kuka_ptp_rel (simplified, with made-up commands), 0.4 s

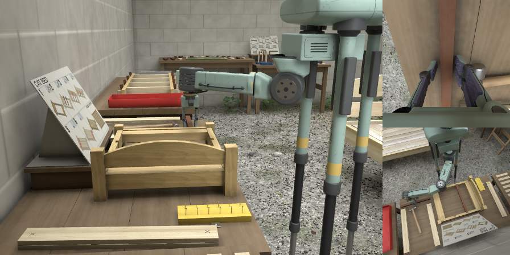R joints 23 92 96 75 -94 -85 -9, 524 -534 24, 0 1 -100, 100 1 0, 40. Torso joints 595. Base. Camera 639 1213 489, -7 -96 -26, -100 7 -1

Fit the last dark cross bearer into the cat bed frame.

PTP_REL {A1 0.02, A2 -0.06, A3 -0.01, A4 -0.21, A5 0.01, A6 -0.05, A7 0.68}
GRIP(11.5)
